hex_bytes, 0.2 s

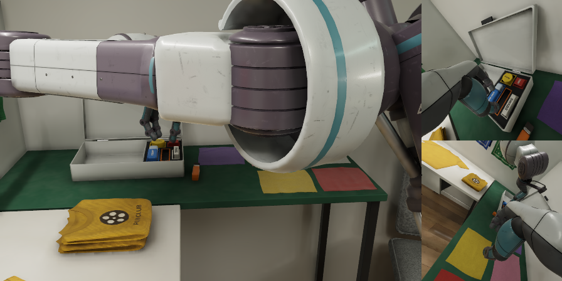R 210 354 1066, 0 100 0, -100 0 -7, 57, tips 21 19 153, 30 96 154, 6 96 155. L -139 401 1143, -1 100 6, 88 4 -48, 34, tips 21 -31 154, 30 -85 155, 6 -85 155. Base. Camera 519, 0 35 94, 100 1 0

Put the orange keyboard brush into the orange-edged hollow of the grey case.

80080080080080080086680080080080080080080080080081A8948097ED7FD9C1B65800800800800800800800800800800800800
